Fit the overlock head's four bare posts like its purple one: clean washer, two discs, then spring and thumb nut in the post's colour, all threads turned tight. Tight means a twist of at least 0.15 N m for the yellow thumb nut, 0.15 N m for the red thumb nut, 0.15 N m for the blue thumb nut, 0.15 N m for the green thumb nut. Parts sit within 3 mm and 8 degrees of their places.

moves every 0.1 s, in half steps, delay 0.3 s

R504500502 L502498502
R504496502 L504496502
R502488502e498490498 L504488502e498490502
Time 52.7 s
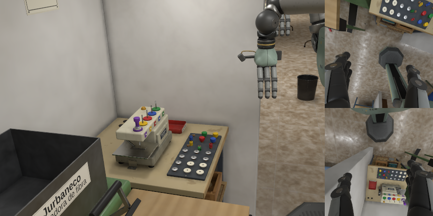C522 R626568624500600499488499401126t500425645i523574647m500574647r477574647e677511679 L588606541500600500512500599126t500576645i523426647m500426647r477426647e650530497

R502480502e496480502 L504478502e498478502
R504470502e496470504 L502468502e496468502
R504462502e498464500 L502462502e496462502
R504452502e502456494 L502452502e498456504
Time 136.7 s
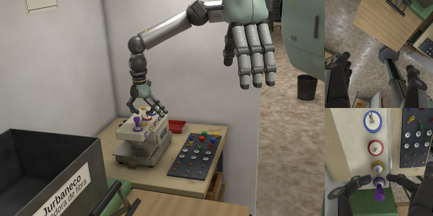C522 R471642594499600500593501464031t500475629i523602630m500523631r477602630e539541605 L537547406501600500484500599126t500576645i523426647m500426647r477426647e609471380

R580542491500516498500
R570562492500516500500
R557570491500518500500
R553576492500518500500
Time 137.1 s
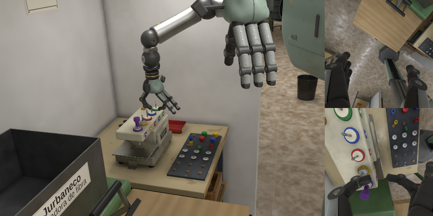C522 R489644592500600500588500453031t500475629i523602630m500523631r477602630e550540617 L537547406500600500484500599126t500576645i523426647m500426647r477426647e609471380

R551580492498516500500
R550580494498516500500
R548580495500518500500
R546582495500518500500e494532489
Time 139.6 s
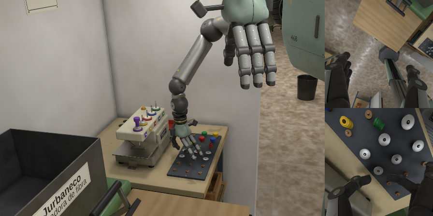C522 R511695589499600500564500423031t500475629i523602630m500523631r477602630e552564612 L537547406501600500484500599126t500576645i523426647m500426647r477426647e609471380

R502512500t500506500m500495500
R502506500m500495500
R502502500m500495500
Rt500503500m500495500
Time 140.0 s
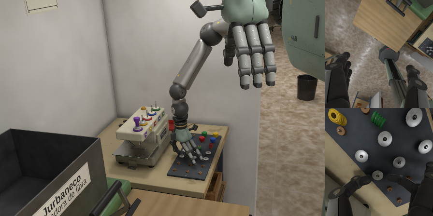C522 R511700590499600500564500423028t500477629i523602630m500522631r477602630e551567610 L537547406501600500484500599126t500576645i523426647m500426647r477426647e609471380

Rm500495500
Rt500498500m500495500
Rt500500499m500497498
Rt500502498i500496503m500495497r500496503
Ri500494505r500494505
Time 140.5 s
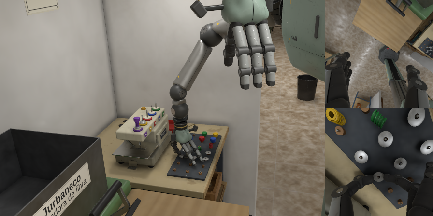C522 R511700590499600500564500423019t500480630i523602630m500517631r477602630e551568610 L537547406501600500484500599126t500576645i523426647m500426647r477426647e609471380

Rt500505498i500494505m500495498r500494505
Ri500494505m500494498r500494505
R502494500i500494505r500494505
R502490500t500504498i500493505r500493505
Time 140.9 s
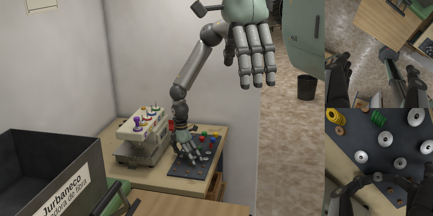C522 R511700590499600500564500423018t500480629i523598633m500515630r477598633e551568610 L537547406501600500484500599126t500576645i523426647m500426647r477426647e609471380

R502484500i500493504m500495497r500493504
R502478500i500496503r500496503
R500468500t500503498i500496502r500496502
R500456500i500496502m500495498r500496502
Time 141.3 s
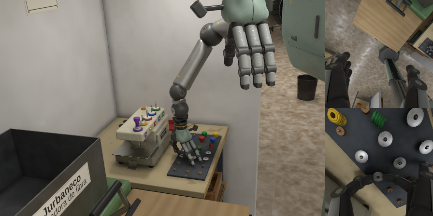C522 R511699590499600500564500423017t500480629i523591638m500515631r477591638e551566611 L537547406501600500484500599126t500576645i523426647m500426647r477426647e609471380

R498432502500494500500i500500499r500500499
R495412505502486500500i500499500m500496498r500499500
R489404506502482500500
R485400507500482500500t500503499e510448522
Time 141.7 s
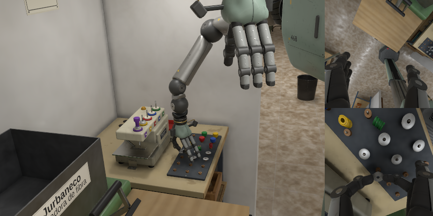C522 R511691590499600500564500423017t500480629i523585642m500515631r477585642e553560616 L537547406501600500484500599126t500576645i523426647m500426647r477426647e609471380

R483400509500482498500e510452518
R483404509500484498500e514458518
R482402510500484500500e513460516
R478404512500482500500
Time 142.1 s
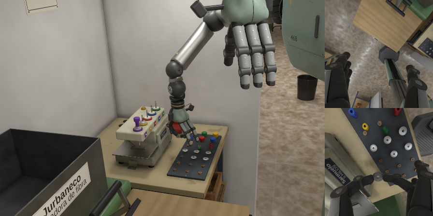C522 R508670591499600500574501432017t500480629i523586641m500515631r477586641e557549622 L537547406501600500484500599126t500576645i523426647m500426647r477426647e609471380

R467414517502482498500
R454422523502484500500
R437442531500484500500i500501500r500501500
R424464537500484500500
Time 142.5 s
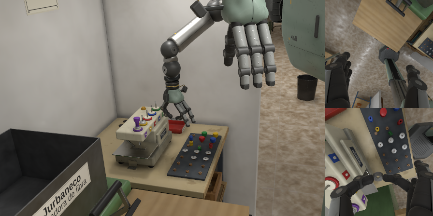C522 R503649594499600500582500443017t500480629i523585641m500515631r477585641e560541625 L537547406501600500484500599126t500576645i523426647m500426647r477426647e608471380

R414484539500482500500
R420498538502482500500
R439502530502484500500
R463500519500486502500
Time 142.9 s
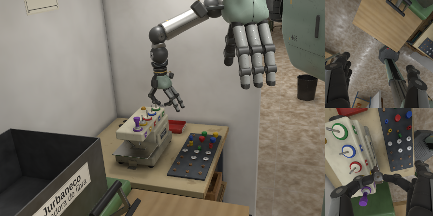C522 R488638601499600499589500453017t500480629i523587641m500515631r477587641e552539619 L537547406501600500484500599126t500576645i523426647m500426647r477426647e608471380

R480500512500490502500
R489498508
R496498503
hold
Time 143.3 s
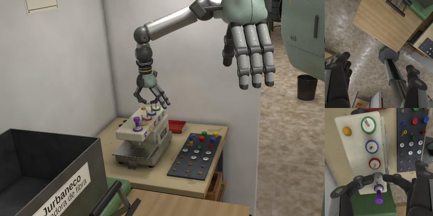C522 R476639608500600499593500464017t500480629i523587641m500515631r477587641e544540611 L536547406501600500484500599126t500576645i523426647m500426647r477426647e609471380

hold
hold
hold
hold
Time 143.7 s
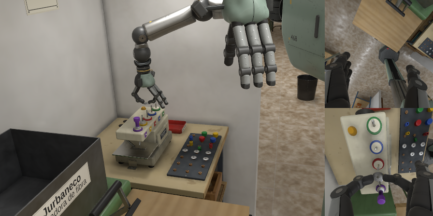C522 R474639608500600500594500465017t500480629i523587641m500515631r477587641e543540610 L537547406501600500484500599126t500576645i523426647m500426647r477426647e609471380

hold
R504498499
hold
hold
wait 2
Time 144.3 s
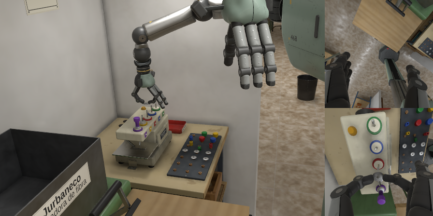C522 R475639608500600500594500465017t500480629i523587641m500515631r477587641e543540611 L537547406501600500484500599126t500576645i523426647m500426647r477426647e609471380

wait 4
R504518497
R502536498
R502532500
R502516500
R504510499
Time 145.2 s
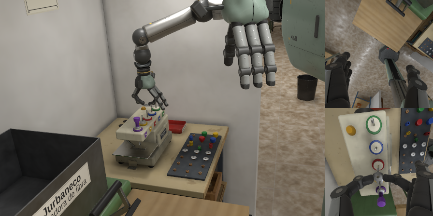C522 R474643608500600500594500465017t500480629i523587641m500515631r477587641e542542609 L537547406501600500484500599126t500576645i523426647m500426647r477426647e609471380

R506508497
R504512497
R502516498
R502518500
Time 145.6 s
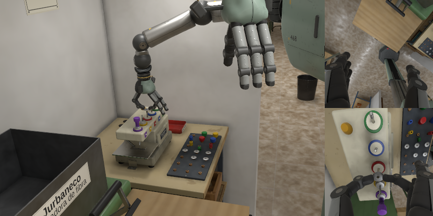C522 R475647608500600500594500465017t500480629i523587641m500515631r477587641e542544609 L537547406501600500484500599126t500576645i523426647m500426647r477426647e609471380

R502520500
R504518499
R504518499t500502499m500497499
R504514497t500501500m500499500
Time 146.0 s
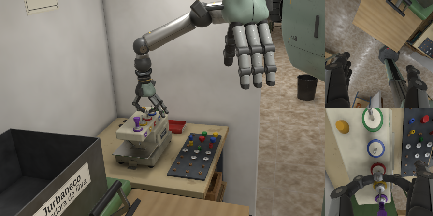C522 R474652608500600500594500465017t500480629i523587641m500515631r477587641e541547607 L537547406501600500484500599126t500576645i523426647m500426647r477426647e609471380

R504508497t500499500m500501500
hold
R502500500t500498500m500502500
Rt500496500i500507496m500505500r500507496
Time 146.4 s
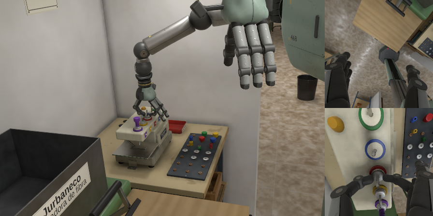C522 R474655608500600500594500465018t500480629i523587641m500515631r477587641e541549606 L537547406501600500484500599126t500576645i523426647m500426647r477426647e609471380

Rt500494500i500511492m500507500r500511492
Rt500496500i500511492r500511492
Ri500508493r500508493
Ri500508493r500508493
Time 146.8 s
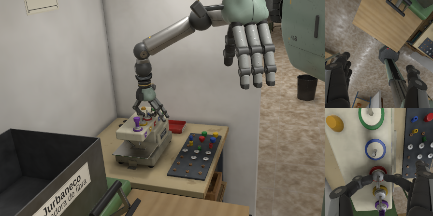C522 R474655608500600500594500465025t500477629i523593637m500519631r477593637e540549606 L537547406501600500484500599126t500576645i523426647m500426647r477426647e609471380

R504490497e495490497
R504476497i500506495r500506495
R504456499i500505496r500505496
R504434499
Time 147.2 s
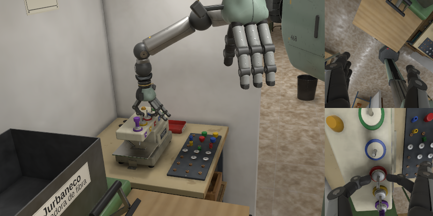C522 R474655608500600500594500465031t500475629i523598634m500523631r477598634e540548606 L537547406501600500484500599126t500576645i523426647m500426647r477426647e609471380

R521430492500504500500
R554446475500510500500
R581476464500514500500
R590512460500516500500
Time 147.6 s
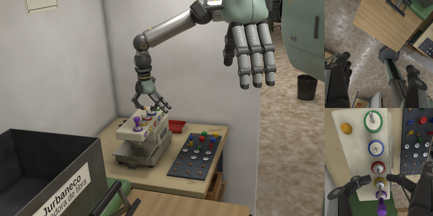C522 R476643607499600500593501464031t500474629i523601631m500523631r477601631e544541611 L537547406501600500484500599126t500576645i523426647m500426647r477426647e609471380

R590542460500518498500
R580562462500518498500
R572572463500516500500
R571578466498516500500
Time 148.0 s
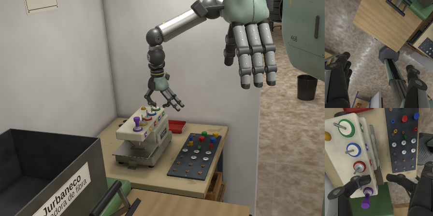C522 R494645599499600500588501453031t500474629i523601630m500523631r477601630e556541622 L537547406501600500484500599126t500576645i523426647m500426647r477426647e609471380

R567576469498518500500e506524501
R569578468500518500500e499522496
R567580469498516500500
R564584471498516500500
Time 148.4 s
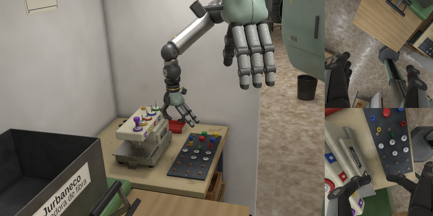C522 R509662592499600500581501442031t500474629i523601630m500523631r477601630e560547624 L537547406501600500484500599126t500576645i523426647m500426647r477426647e609471380

R552578476500516500500
R535570483500516500500
R520556490500518500500
R509538496500518500500
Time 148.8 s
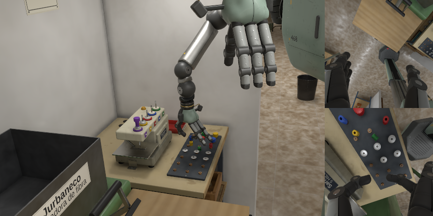C522 R522680586500600500573500432031t500474629i523601630m500523631r477601630e559554622 L537547406501600500484500599126t500576645i523426647m500426647r477426647e609471380

R504522497498514500500
R502512500
R502506500
hold
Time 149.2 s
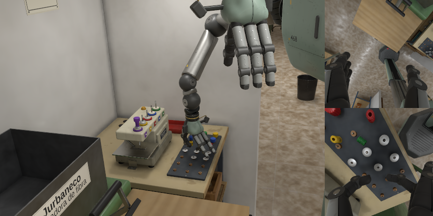C522 R524689585500600500564500423031t500474629i523601630m500523631r477601630e558560619 L537547406501600500484500599126t500576645i523426647m500426647r477426647e609471380

hold
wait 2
R500498500
hold
hold
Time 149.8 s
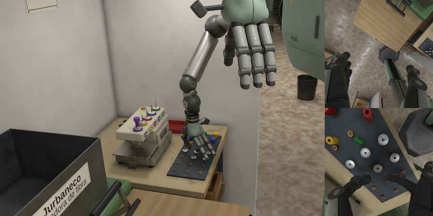C522 R524690585500600499564500423031t500474629i523601630m500523631r477601630e557560619 L537547406501600500484500599126t500576645i523426647m500426647r477426647e609471380

hold
R502512500
R502526500
R502532502
R502530502
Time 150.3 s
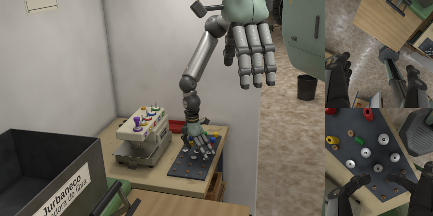C522 R524691585500600499564500423031t500474629i523601630m500523631r477601630e557561618 L537547406501600500484500599126t500576645i523426647m500426647r477426647e609471380

R504524499
R502518500t500502500m500498500
R502512498t500506500m500495500
R502506500m500495500
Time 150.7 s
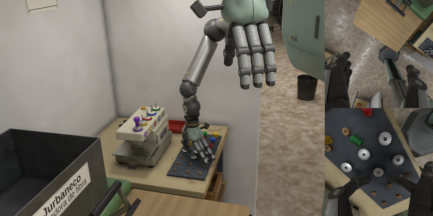C522 R524698585500600500564500423031t500474629i523601630m500523631r477601630e556565616 L537547406501600500484500599126t500576645i523426647m500426647r477426647e609471380

Rm500495500
R502500500t500503500m500495500
Rt500503500m500495500
R502498500t500498499m500499499
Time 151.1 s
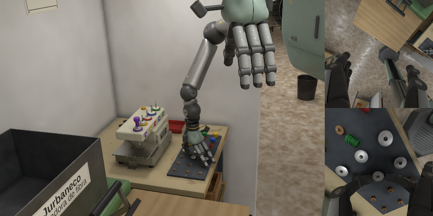C522 R524700585500600500564500423022t500479629i523601630m500519631r477601630e555567615 L537547406501600500484500599126t500576645i523426647m500426647r477426647e609471380

Rt500500499m500497498
Rt500501498i500498501m500495497r500498501
Ri500496503r500496503
Rt500504499i500495504m500494498r500495504
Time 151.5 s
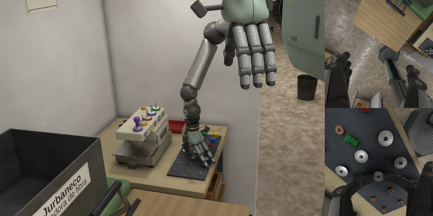C522 R524700585500600500564500423019t500479629i523601630m500516631r477601630e555567615 L537547406501600500484500599126t500576645i523426647m500426647r477426647e609471380

Rt500504498i500497503m500493497r500497503
R502494500i500498502r500498502
R502490500i500498502r500498502
R502484500i500497502m500495498r500497502
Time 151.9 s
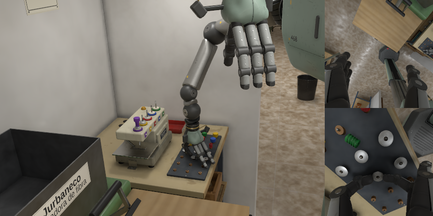C522 R524700585500600500564500423018t500479629i523594636m500515630r477594636e555567615 L537547406501600500484500599126t500576645i523426647m500426647r477426647e609471380

R502478500
R502468500t500503499e500478508
R500456500i500499501r500499501
R493434505500494500500
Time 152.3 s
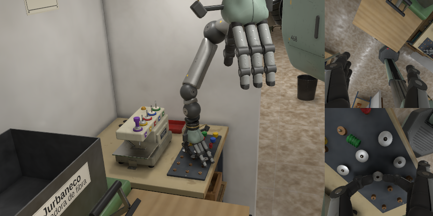C522 R524698585500600500564500423018t500479629i523591639m500515630r477591639e556565616 L537547406501600500484500599126t500576645i523426647m500426647r477426647e609471380

R483414507500486500500i500500499m500496498r500500499
R472402514502482500500i500502498r500502498
R463402519502482500500
R459400520500484500500
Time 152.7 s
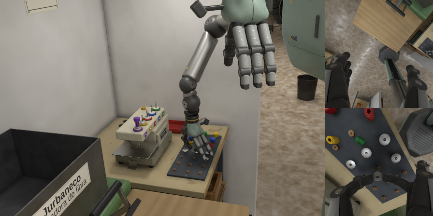C522 R523686586500600499566500425017t500479629i523590639m500515630r477590639e559556621 L537547406501600500484500599126t500576645i523426647m500426647r477426647e608471380

R459400518500484500500i500505496r500505496
R457402519500484500500
R453402521500482500500
R446414527502482500500e482468493
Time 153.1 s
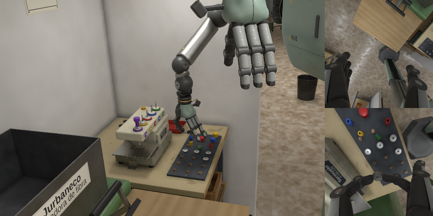C522 R514664590499600500576500434017t500479629i523588641m500515630r477588641e562547626 L537547406501600500484500599126t500576645i523426647m500426647r477426647e608471380

R434424529502484500500
R421444534500484500500
R412464540500484498500
R410484542502484500500
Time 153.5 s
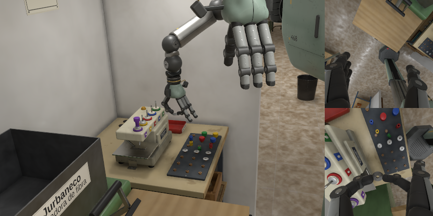C522 R503645595499600500584501445017t500479629i523588641m500515630r477588641e561540625 L537547406501600500484500599126t500576645i523426647m500426647r477426647e609471380

R416498539502482502500
R436502529500482502500
R459500518500484502500
R480500510
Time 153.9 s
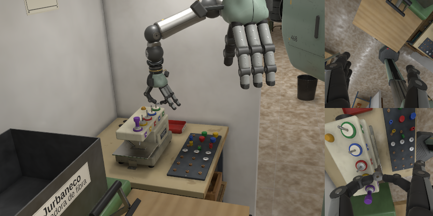C522 R484638604500600500590500456017t500479629i523588641m500515630r477588641e549539616 L537547406501600500484500599126t500576645i523426647m500426647r477426647e609471380

R489500506
hold
R502498500502500500500
R502498500
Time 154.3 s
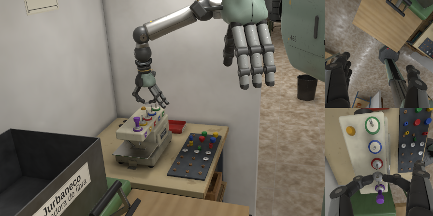C522 R475639608499600499594500465017t500479629i523588641m500515630r477588641e544540611 L537547406501600500484500599126t500576645i523426647m500426647r477426647e609471380

hold
hold
hold
hold
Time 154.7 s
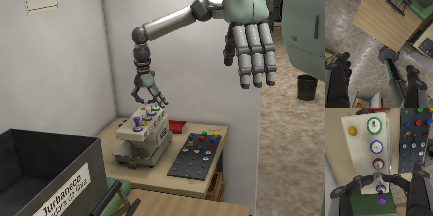C522 R474639608500600500594500465017t500479629i523588641m500515630r477588641e543540610 L537547406501600500484500599126t500576645i523426647m500426647r477426647e609471380

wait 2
R504508497
R504520497
R504524497
R504522497
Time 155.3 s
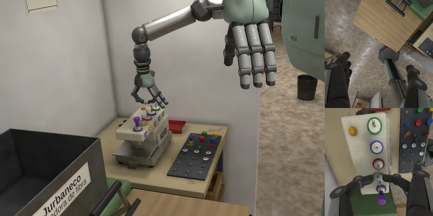C522 R474639608500600500594500465017t500479629i523588641m500515630r477588641e543541610 L537547406501600500484500599126t500576645i523426647m500426647r477426647e609471380

R506518499
R504512499
R502510498
R504510497
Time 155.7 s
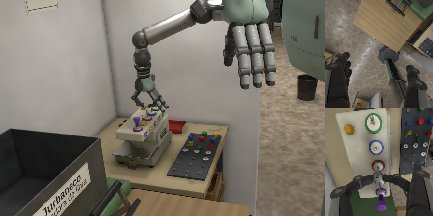C522 R475645608500600500594500465017t500479629i523588641m500515630r477588641e542543609 L537547406501600500484500599126t500576645i523426647m500426647r477426647e609471380

R504510499
R502512500
R502516498
R504518497
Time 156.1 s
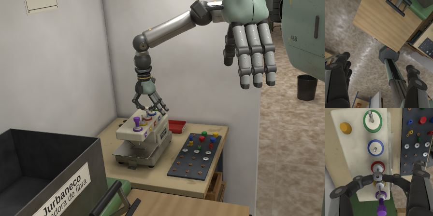C522 R475648608500600500594500465017t500479629i523588641m500515630r477588641e542545609 L537547406501600500484500599126t500576645i523426647m500426647r477426647e609471380

R504516499
R502514500i500504497m500497499r500504497
R502512500t500501500i500502499m500499500r500502499
R504508499t500499500i500501500m500501500r500501500
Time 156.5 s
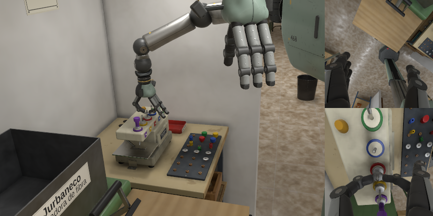C522 R475652608500600500594500465017t500479629i523588641m500515630r477588641e541547607 L537547406501600500484500599126t500576645i523426647m500426647r477426647e609471380

R504502497
R504500497t500498500m500501500
Rt500496500i500507495m500505500r500507495
Rt500495500i500510493m500508500r500510493
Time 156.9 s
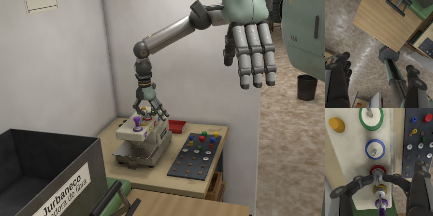C522 R475654608500600500594500465018t500479629i523588641m500515631r477588641e541548606 L537547406501600500484500599126t500576645i523426647m500426647r477426647e609471380

Rt500497500i500508495r500508495
Ri500510492r500510492
Ri500508493r500508493
R502490500i500507494r500507494
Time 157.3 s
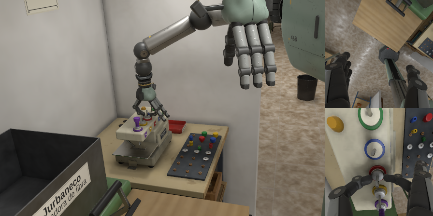C522 R475655608500600500594500465027t500476629i523592638m500520631r477592638e541548606 L537547406501600500484500599126t500576645i523426647m500426647r477426647e609471380

R502474500
R504452499i500502498r500502498
R506434499
R526434489500498500500i500501499
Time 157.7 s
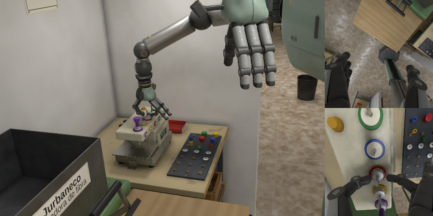C522 R474653608500600500594500465031t500475629i523601631m500523631r477601631e541547607 L537547406501600500484500599126t500576645i523426647m500426647r477426647e609471380

R560452474500496500500e542470549
R585482465500496500500e553478553
R592512462498496500500e550496545
R590536460498494498500
